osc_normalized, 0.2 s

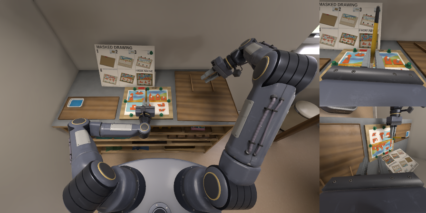R 560 -246 271, -1 64 -77, -1 77 64, 28. L 543 87 109, 100 2 -9, 1 -100 -7, 11. Base. Head 0 56. Camera 45 -1 767, 56 0 -83, 0 -100 0

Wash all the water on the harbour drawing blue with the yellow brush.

[0.000, 0.000, 0.000, 0.000, 0.000, 0.000, 0.50, -0.010, 0.013, -0.019, 0.000, 0.000, 0.000, 1.00, 0.000, 0.000, 0.000, 0.000, 0.000]
